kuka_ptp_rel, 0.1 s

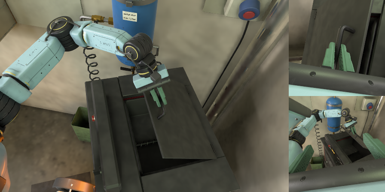R joints 89 37 -22 117 -63 71 -5, 278 -75 1641, 7 97 -23, 96 -1 27, 110. L joints 119 76 -105 98 -75 68 -50, 496 398 1353, 49 -30 -82, -85 -37 -37, 11. Torso joints 510. Camera 471 -1 1941, -5 57 -82, 98 18 6

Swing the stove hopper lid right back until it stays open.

R: PTP_REL {A1 -0.12, A2 0.06, A3 0.05, A4 0.11, A5 0.01, A6 -0.04, A7 -0.02}
L: PTP_REL {A1 0.76, A2 -3.08, A3 -0.44, A4 -4.45, A5 -0.10, A6 1.14, A7 -1.15}
L: GRIP(0.0)
